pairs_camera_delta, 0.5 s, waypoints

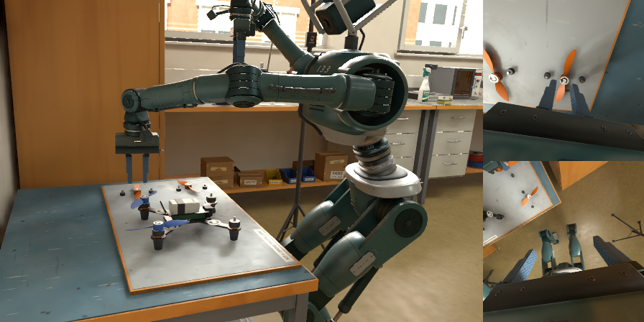R -10 -298 1307, -5 97 25, -12 -25 96, 110. L -279 46 1166, -5 97 25, -96 2 -28, 28. Base. Camera 1138, 5 -97 -25

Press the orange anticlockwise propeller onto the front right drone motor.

R: position x=+0 y=+0 z=+0 | L: position x=-1 y=+21 z=+2 | base forward=+0 left=+0 turn_left=+0.0
